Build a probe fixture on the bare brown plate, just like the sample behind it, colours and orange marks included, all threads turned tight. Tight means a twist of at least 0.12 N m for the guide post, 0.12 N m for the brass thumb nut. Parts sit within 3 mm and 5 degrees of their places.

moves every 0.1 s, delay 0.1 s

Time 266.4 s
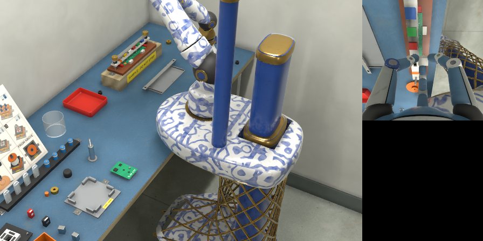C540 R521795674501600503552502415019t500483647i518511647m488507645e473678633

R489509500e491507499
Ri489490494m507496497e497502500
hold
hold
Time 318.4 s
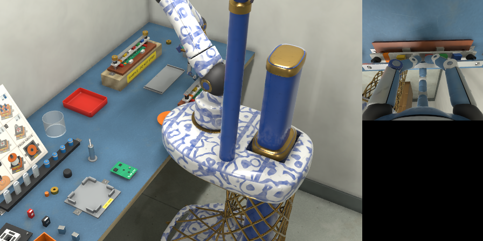C540 R518802678505600501586495550016t500488647i512507646m481512647e487680629

R500505500
R500503500t500502499m504496498
Rt500501500i499500500m501498499
Rt500499501i501500500m499500500
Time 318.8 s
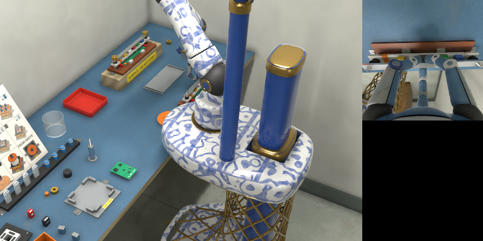C540 R518803678505600501586495550016t500489646i512507646m481512647e487681630

Rt500498501i502501500m499500500
Rt500497501m499501500
Rt500495500i503502500m498501499
Rt500490500i505503500m495502499
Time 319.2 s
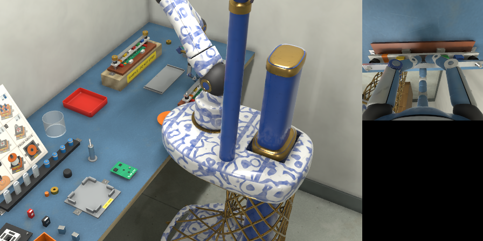C540 R518803678505600501586495550019t500488646i514508646m479513647e487681630

Rt500485501i506503501
Rt500485502m498500500
Rt500491501i503502501m502499500
Rt500500501m504498500
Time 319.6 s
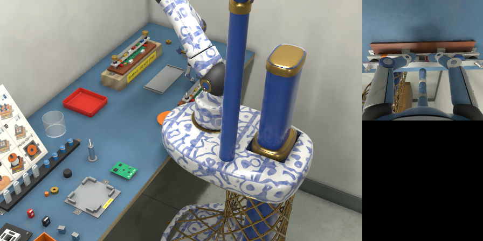C540 R518803678505600501586495550036t500473647i519511646m476514647e487681630

Rt500503500m504498500
R500500500
Rt500502499
hold
R500499500t500501500
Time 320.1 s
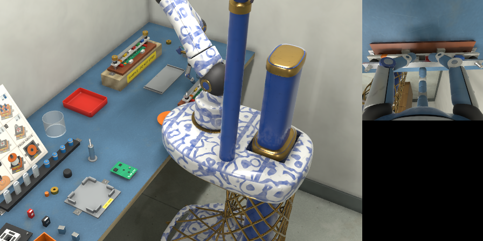C540 R518803678505600502586495550031t500476646i520512647m479512647e487681630

R499494499
R497487497500498500500t500498500i502501500m499500500
R488478491500492500500
R479472484499486500500i502501500
